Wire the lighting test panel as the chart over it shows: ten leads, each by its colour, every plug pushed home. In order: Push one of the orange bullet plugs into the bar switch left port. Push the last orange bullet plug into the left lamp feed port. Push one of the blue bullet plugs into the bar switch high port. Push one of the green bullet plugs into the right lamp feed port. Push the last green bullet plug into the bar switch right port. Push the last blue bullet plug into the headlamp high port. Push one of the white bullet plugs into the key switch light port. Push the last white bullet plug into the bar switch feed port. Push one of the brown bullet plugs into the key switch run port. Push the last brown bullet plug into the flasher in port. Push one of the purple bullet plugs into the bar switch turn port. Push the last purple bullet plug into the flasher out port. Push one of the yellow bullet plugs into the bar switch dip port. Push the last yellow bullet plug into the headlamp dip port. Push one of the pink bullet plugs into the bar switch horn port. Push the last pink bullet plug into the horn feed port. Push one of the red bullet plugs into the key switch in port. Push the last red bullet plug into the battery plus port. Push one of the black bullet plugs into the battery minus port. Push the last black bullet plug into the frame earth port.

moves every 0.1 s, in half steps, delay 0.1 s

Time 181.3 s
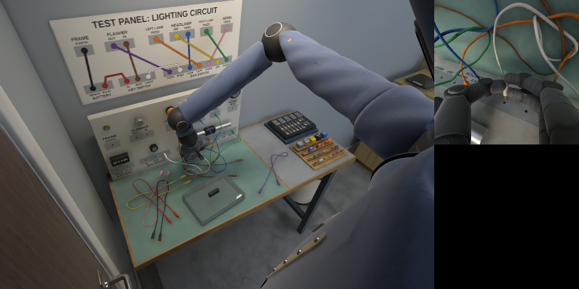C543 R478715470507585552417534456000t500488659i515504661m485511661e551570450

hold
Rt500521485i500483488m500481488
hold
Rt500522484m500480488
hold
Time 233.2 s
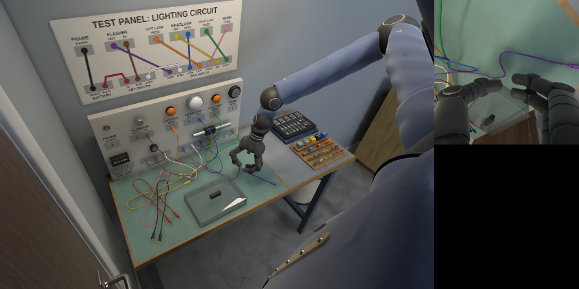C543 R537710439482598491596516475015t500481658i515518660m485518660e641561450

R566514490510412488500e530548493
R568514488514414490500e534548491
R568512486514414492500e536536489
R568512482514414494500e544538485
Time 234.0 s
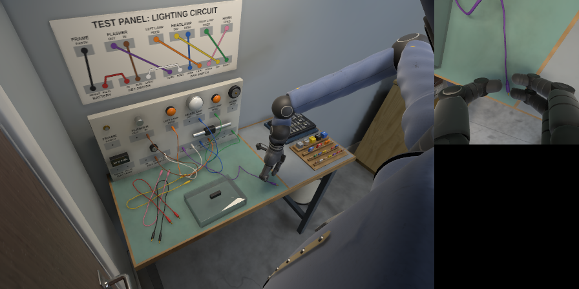C543 R566718434500600499554501584014t500481658i515518660m485518660e659577443

R506518496
R498508498500498500500
hold
hold
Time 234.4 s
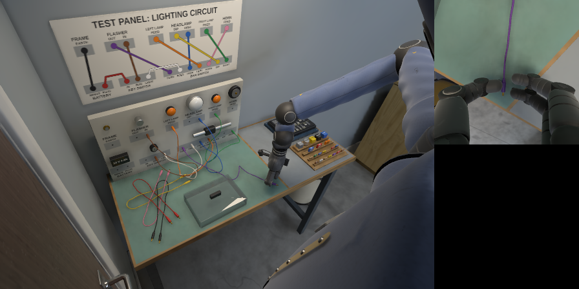C543 R567722434500600500547500588014t500481658i515518660m485518660e659579443

hold
R500506492
R500514486
R500518488
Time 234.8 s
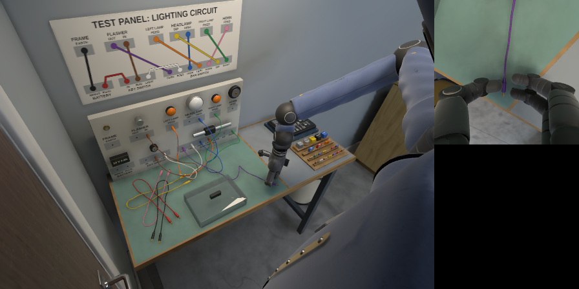C543 R567723433500600500547500588014t500481658i515518660m485518660e659579443

R498518494
R500514498
R500510498
R500506498
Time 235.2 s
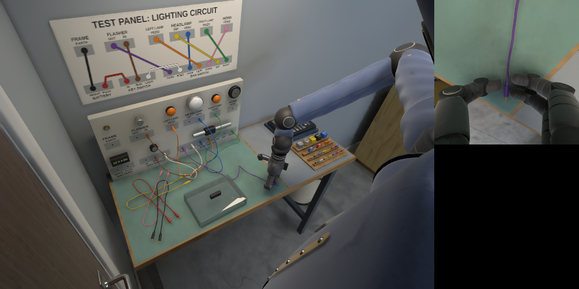C543 R567727432500600500547500588014t500481658i515518660m485517660e657581444

Rt500503501i500496501m500496501
Rt500504501
R500506496i500496501m500496501
Rt500503500i500495500m500496500
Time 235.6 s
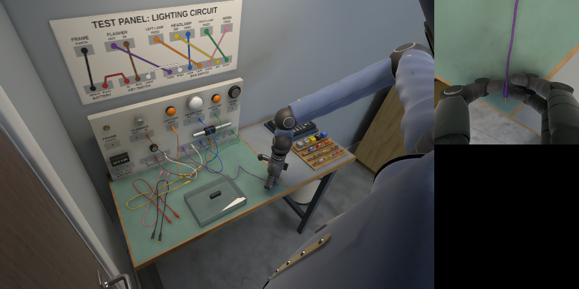C543 R567727432500600500548500588009t500483658i515515660m485515660e657582444

Rt500503501m500496501
Rt500503501i500496501m500496501
Rt500498501i500496501m500501501
Ri500495500
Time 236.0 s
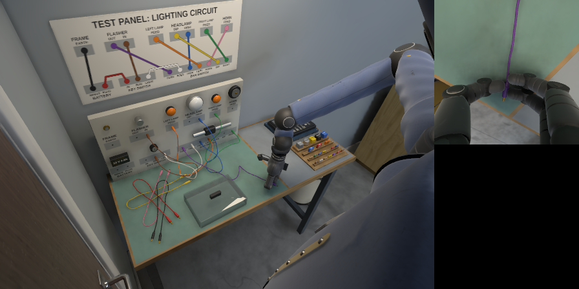C543 R567727432500600500547500588003t500486658i515511660m485512660e657582444

Ri500495500
hold
Ri500496501
Ri500496501
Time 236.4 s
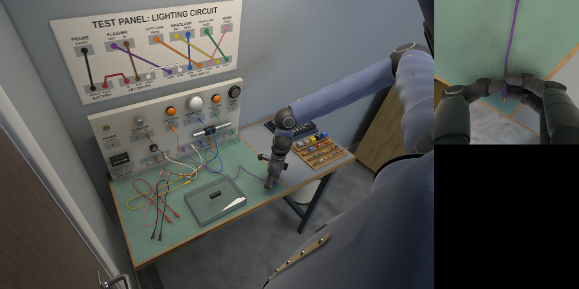C543 R567727432500600500548500588002t500485658i515507659m485512659e658582444

Rt500500501i500501501m500501501
Rt500509495i500494496m500493497
Rt500518489i500487491m500486492
Rt500524484i500482488m500481489
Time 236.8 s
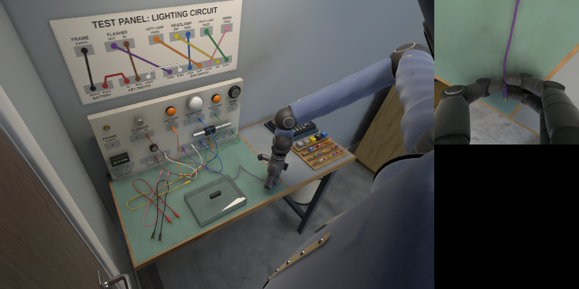C543 R567728432500600500548500588000t500487657i515505658m485511658e657582444

Rt500521486m500482490
Rt500519487i500484490m500483491
Rt500520487m500482491
Ri500483490
Rt500520486i500483489m500481490
hold
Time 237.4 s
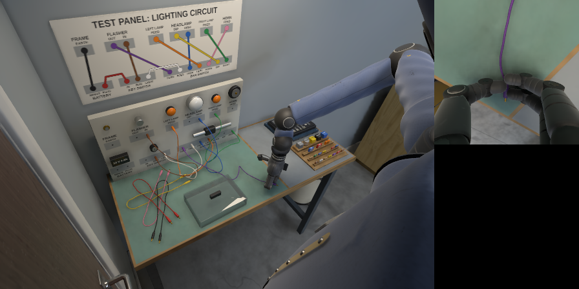C543 R567728432500600500548500588000t500488657i515505658m485511658e657582444

hold
R500498496
R500490496t500521485i500482489
R494468500500504500500
R484442506498512500500t500519487i500484490m500482491
R464426517494530500500t500517489i500486491m500485492e490466506
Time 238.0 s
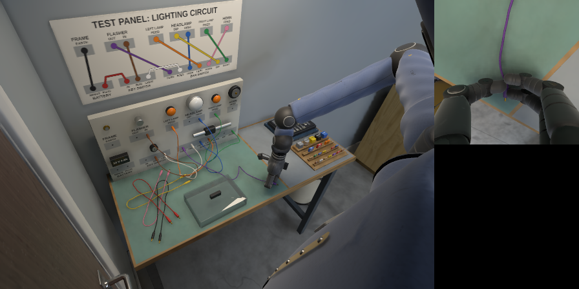C543 R567725433500600500549500587000t500488657i515504659m485511659e658581443

R443418531492548498500t500514491i500488493m500487494
R425418544490562498500t500512493i500490494m500489495
R415422550488570502500t500510494i500492495m500491496
R413426546488572504500t500509495i500493496m500492496
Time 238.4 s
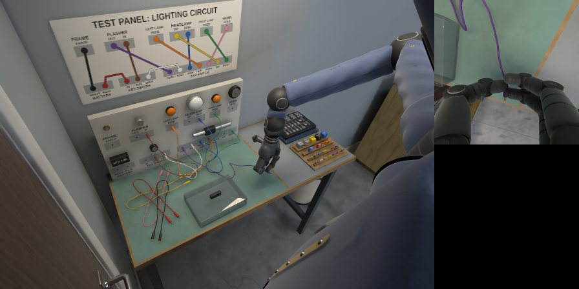C543 R553706441498600493580505560000t500488658i515504660m485511660e651572447

R413428538490574504500e466480515
R406434518494574502500t500508496i500494497m500493497e452480519
R400442497500572500500t500505497i500496497m500495498e437482522
R397456477504570496500t500503498i500497498m500497499
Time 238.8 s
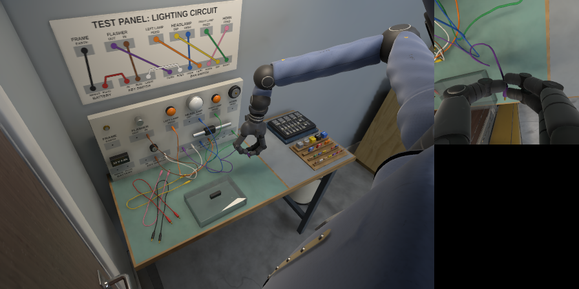C543 R535693448492599490598510514000t500487659i515504660m485510660e643569450

R399460467506566492500
R399460463506564490500
R399464459504566490500e368482517
R395466457502568490500e364480512
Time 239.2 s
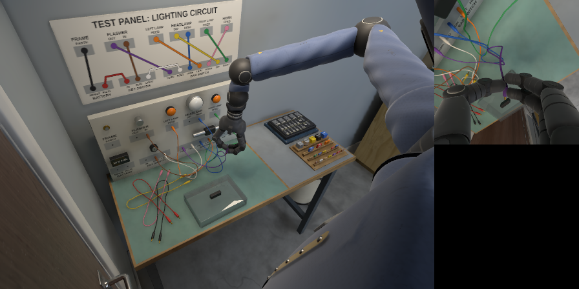C543 R513684443494600498593505464000t500486659i515505660m485511660e620566455

R389466457500570492500t500505497i500496498m500496498
R385470453500572496500t500506497m500495498e364476496
R385476451500574498500i500495497e368438485
R385478453500574500500t500507496m500494497e365428473
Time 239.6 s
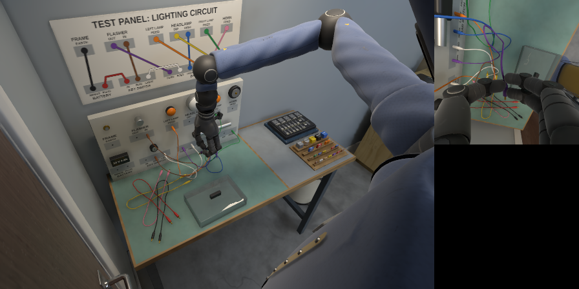C543 R488677434500600500561500421000t500486659i515505661m485511660e589560457

R385478453500574500500e379452471
R387478457500572504500t500508496i500494496e395486473
R393482463504572506500m500493497e403480468
R405490478512570510500t500509495i500493496m500493496e409480466
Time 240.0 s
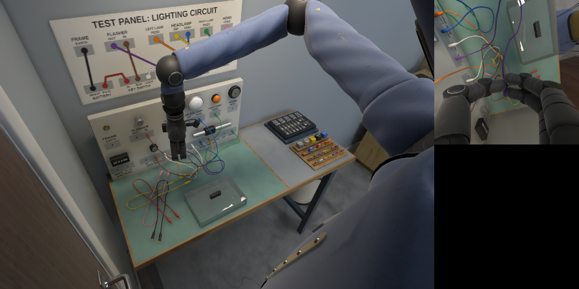C543 R459673424500600501502501400000t500487659i515505661m485511660e554547448

R416494498526566515500m500492496e417496468
R428502516536562515500t500509494i500492495e417506466
R437506528544560515500t500510494m500491496e395508451
R441510534548558509500e376512435
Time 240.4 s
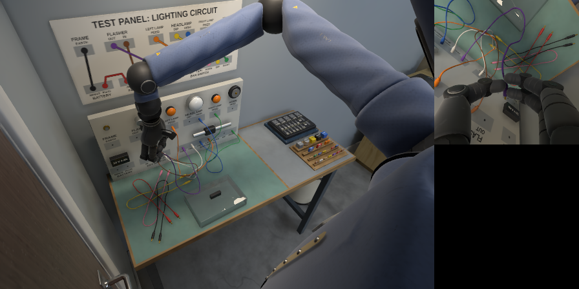C543 R441673426496597523453519414000t500487659i515505661m485511661e533546439

R445512531544554505500e368522423
R449512531540548501500t500511493i500491495m500490495e374528417
R459516535530536499500e396518423
R469518535520522499500t500512492i500490494m500489494e422508436
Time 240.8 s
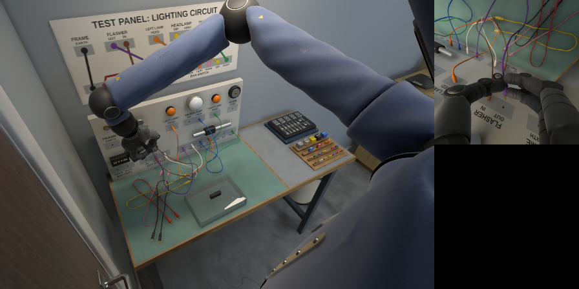C543 R430675433507587549426537444000t500487659i515504661m485511661e512549426

R483512526510510500500e455500459
R492506516t500514491i500490493e477500479
R498502508
Ri500489493m500488493
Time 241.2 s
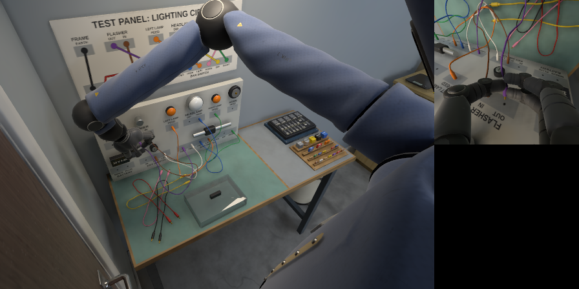C543 R425678440513582555421542456000t500487659i515504661m485511661e501548417

R502498498t500513492m500489494
hold
hold
hold
hold
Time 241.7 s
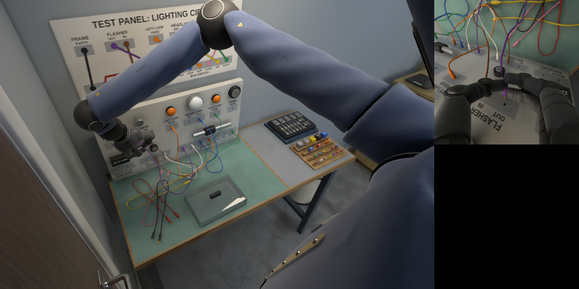C543 R425678440513582555421542455000t500487659i515504661m485511661e501548417

hold
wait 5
R492492504e490498490
R486486510e484490482
R486488508e486488482
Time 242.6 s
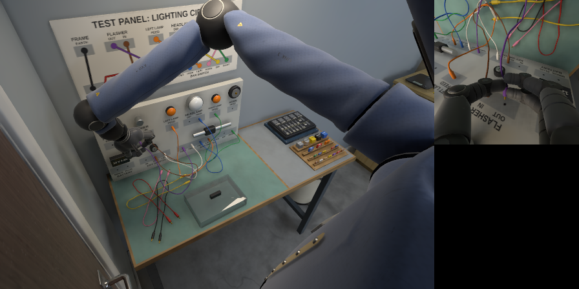C543 R424678442513582555421542456000t500487659i515504661m485511661e500546415

R492496506e488494486
R496498506
R498500504
R498500504
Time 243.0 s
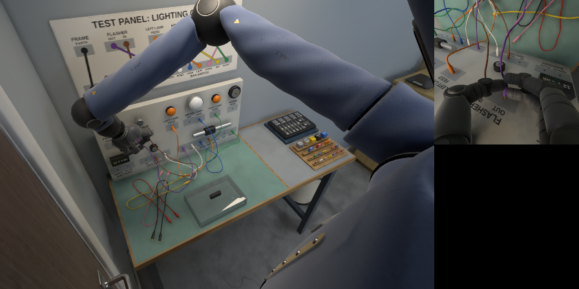C543 R423677444513582555421542456000t500487659i515504661m485510661e499545414

R498498504
Rt500515491m500488494
Rt500517489i500487491m500486492
R498498500t500519487i500485490m500484491
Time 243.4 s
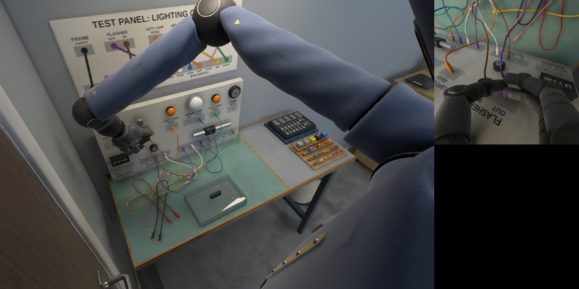C543 R422677444513582555421542455000t500487659i515504661m485510660e499545414

Rt500522484i500483488m500481489
Rt500524482i500481486m500479487
R498494500504502502500t500524481i500480486
R496492500506502504500t500525481
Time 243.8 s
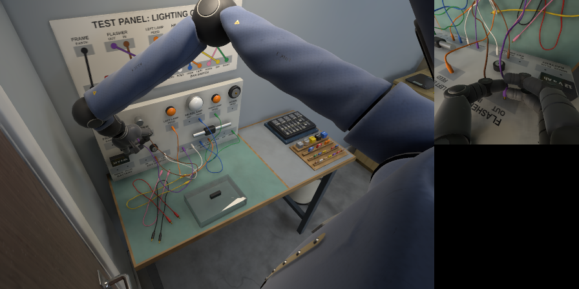C543 R422678444512582556421542455000t500488659i515504661m485510660e499545414

R492488498510500504500i500480485m500478486
R490482496512502506500t500525480
R488480496514504508500t500526480i500479485m500477485
R486478498516504508500t500526479m500476484
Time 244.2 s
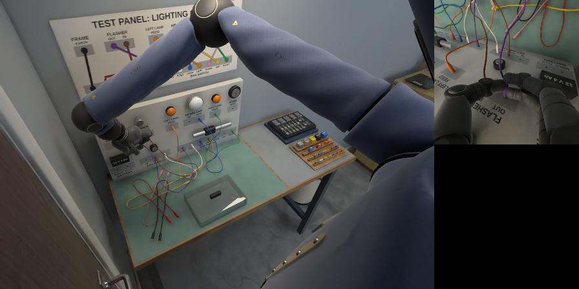C543 R422677444511579560419542459000t500488660i515503661m485511662e498545412

R484480502512506506500
R484484508508506504500t500527478
R482490512506506502500
R482496514504506502500m500475483
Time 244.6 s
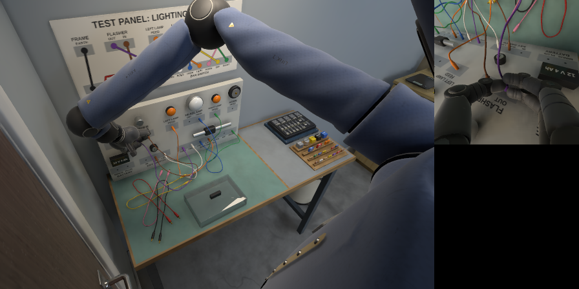C543 R420674445511575566416542466000t500487661i515502660m485511662e495545409

R482498516504504502500
Rt500528478m500490494
R484498516502500502500
hold
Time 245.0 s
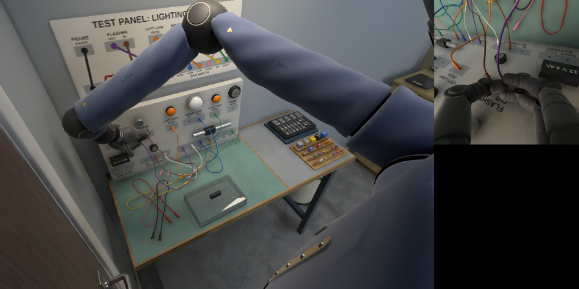C543 R420674445513573567414542470000t500487660i515502660m485498655e493547407

hold
R490498508
R498498500m500490492
R500498498t500524482i500485489m500494495e502494500
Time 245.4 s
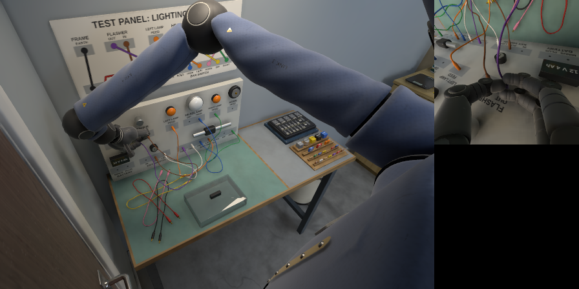C543 R420674445513573567414542471000t500487660i515502660m485498655e493547408

R500498496t500510491i500499495m500506500
R498496496t500497498i500512500m500517504
Rt500493499i500515501m500519505
Rt500492499i500515502
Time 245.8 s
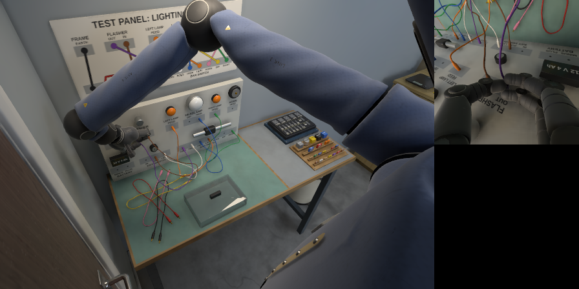C543 R420674445513573567414542471000t500487659i515506658m485503656e493546407

Ri500508501
Rt500498500i500502500
hold
R502494494t500501500i500499500
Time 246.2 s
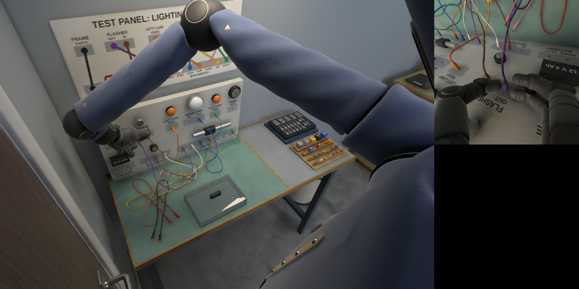C543 R420674445512573567414542470016t500480658i515519660m485518660e493545407

R500490488t500501500
R501480474498500498500
R503472458494500496500e487464472
R496474438488500492500e479462461
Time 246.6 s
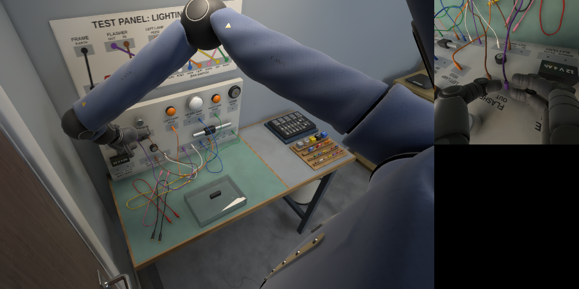C543 R420672442513574567414542470015t500481658i515518660m485518660e493544407

R482480418480500489500e471468449
R474506415468498491500e481488470
R468536417458496499500e504526518
R500500500500500500500
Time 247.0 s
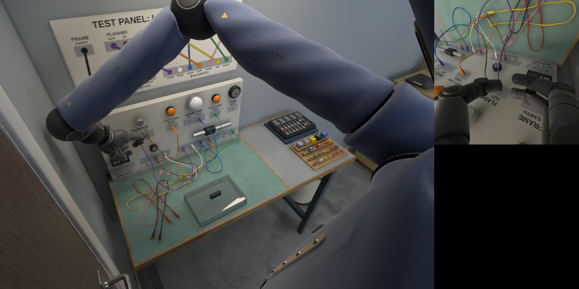C543 R419669430517579559417543466015t500481658i515518660m485518660e489536399

R500500498
hold
hold
hold
R502504486490498502500
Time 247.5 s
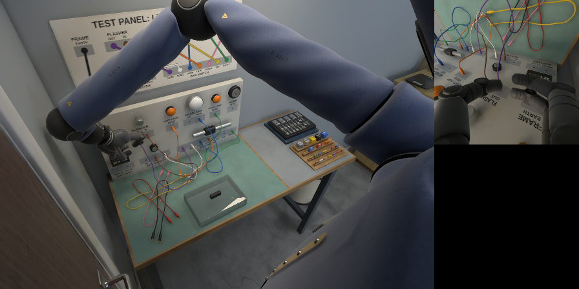C543 R419669430517579559417543465015t500481658i515518660m485518660e489536399

R505512474476496507500
R509524464462494513500
R511538450450494517500e578520594
R503558442448498515500e568546584
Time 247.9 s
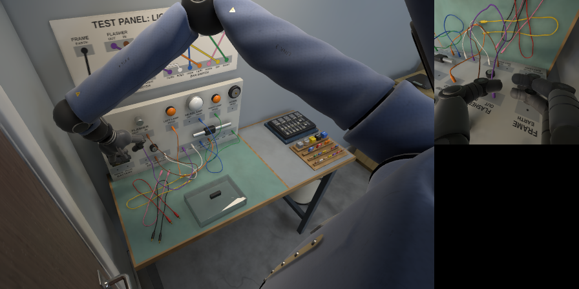C543 R419673424511588546416533457015t500481658i515518660m485518660e497535408

R490576436454500513500e544574565
R476592433460502509500e517594542
R470602433468504505500
R468610435476504503500
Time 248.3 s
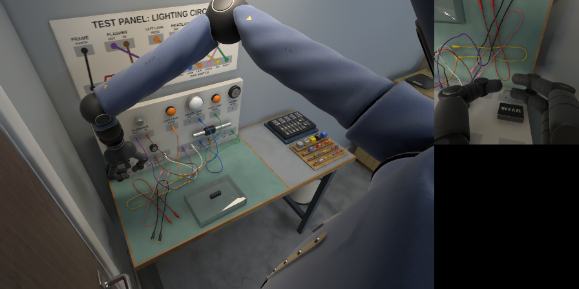C543 R417689411502599514414509450015t500481658i515518660m485518660e506548421

R469610443482504502500e476604493
R475598459e472588483
R483582472e473572477
R492556484
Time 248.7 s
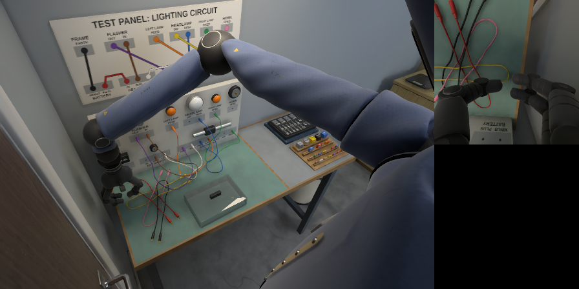C543 R410715398501600500413501451015t500481658i515518660m485518660e499573418

R496530492500500502500
R498512496
hold
hold
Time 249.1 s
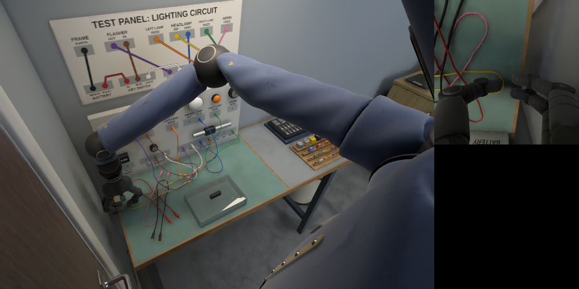C543 R409722397501600500413501451015t500481658i515518660m485518660e499577417

hold
R502508502500484500500
R506520506500472500500
R504522504500480500500
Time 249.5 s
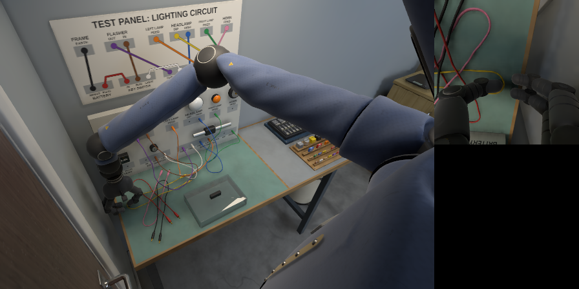C543 R409724398501600500417500444015t500481658i515518660m485518660e499577417

R502518500e494514492
R500510496e494510492
Re496506494
hold
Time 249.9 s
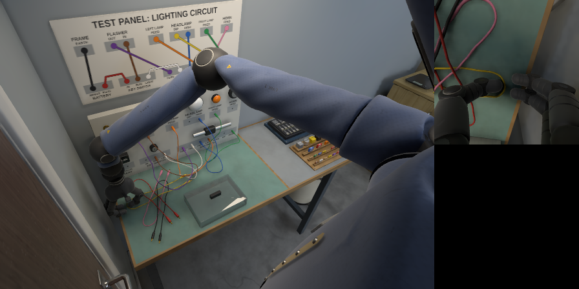C543 R410727398501600500420500440014t500481658i515518660m485518660e498578416

Rt500503500i500496500m500496500
Rt500504500m500495500
Rt500504500i500495500m500495500
Rt500504500i500495500m500495500
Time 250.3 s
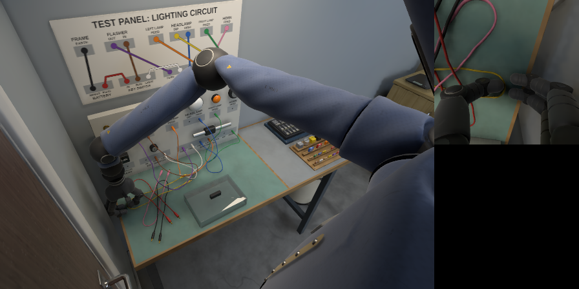C543 R410727398501600500420500440007t500484658i515514660m485514660e498578416

R500500498i500495500m500495500
Rt500503500i500495500m500495500
Rt500504500i500495500m500495500
Ri500495500m500495500
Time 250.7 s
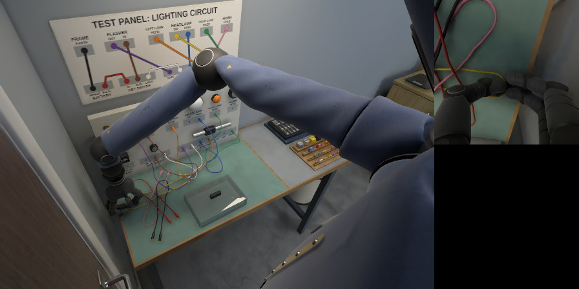C543 R410727398501600500420500440000t500487658i515509660m485509660e498578416

Rt500504500i500495500m500495500
Rt500504500i500496500
R502500498t500504500m500496500
Rt500501499i500499499m500498499
Rt500503497i500497498m500496498
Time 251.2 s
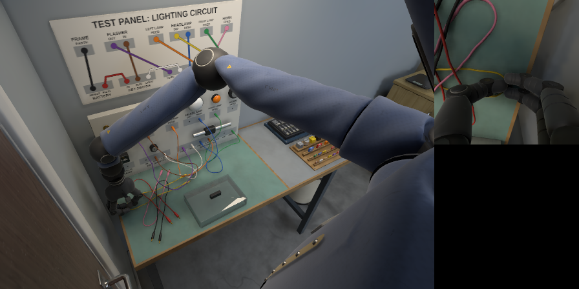C543 R410727398501600500420500440000t500490659i515505660m485506661e498578416

Rt500506496i500495497m500494497
hold
hold
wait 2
R500494498
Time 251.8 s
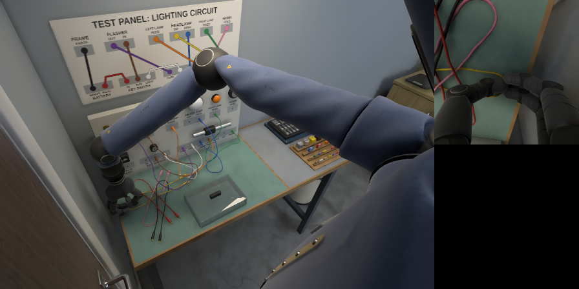C543 R410727398501600500420500440000t500490659i515504660m485506660e498578416

R500484496
R500466496
R500450496
R500432494
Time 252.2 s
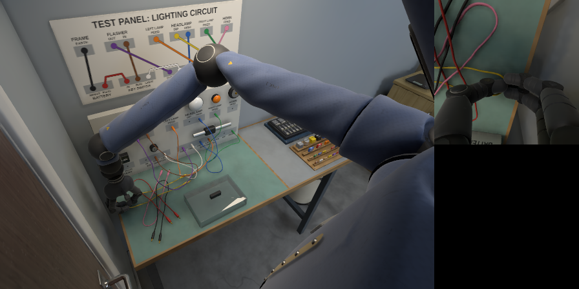C543 R410722398501600500420500440000t500490659i515504660m485505660e498576417

R500418490500502500500e506448504
R502410492500504500500e508438504
R502406492
R500406492500502498500
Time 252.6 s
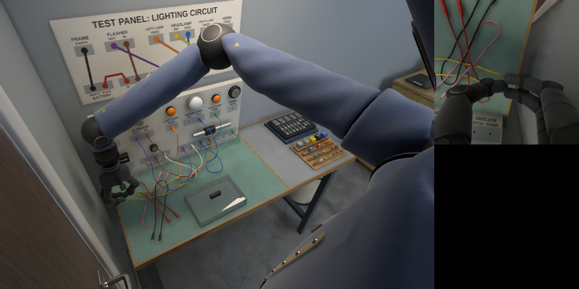C543 R410702397500600500419500441000t500490659i515504660m485505660e502560420

R500408492500504498500
R500406492e512444500
R504404492500502500500e512442498
R508402488e514444498
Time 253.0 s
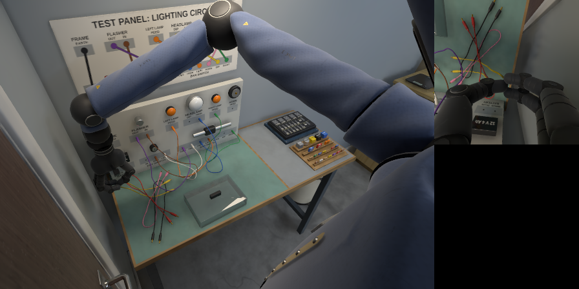C543 R410681396500600500418500443000t500490659i515504660m485505660e506546421

R510400488500502498500e518442498
R512396486e518436494
R514396486e520438493
R514396484e524442495
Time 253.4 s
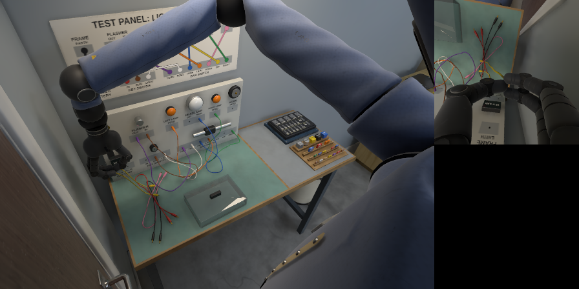C543 R413658393500600500417500444000t500490659i515504660m485505660e512531420

R516398486e522442491
R514400486e522444489
R514408486e520450489
R510430488e514464492
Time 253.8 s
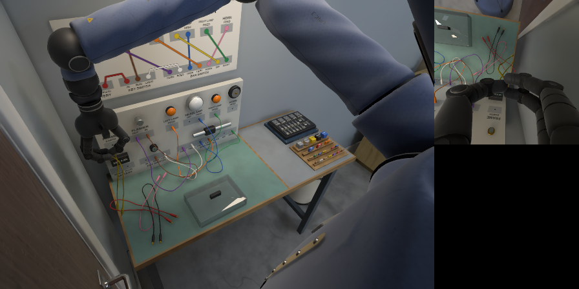C543 R416639391500600500417500444000t500490659i515504660m485505660e517520419

R506456492e506480494
R502480494e500494496
R498492496
hold
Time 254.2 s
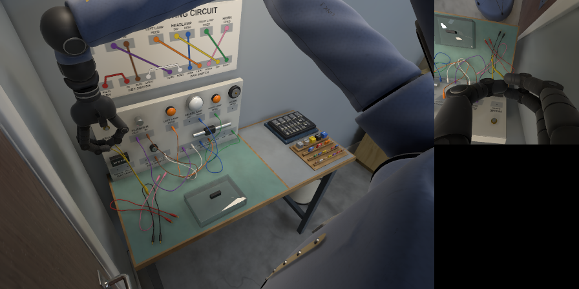C543 R417631390500600500417500444000t500490659i515504660m485505660e519514418

hold
hold
hold
hold
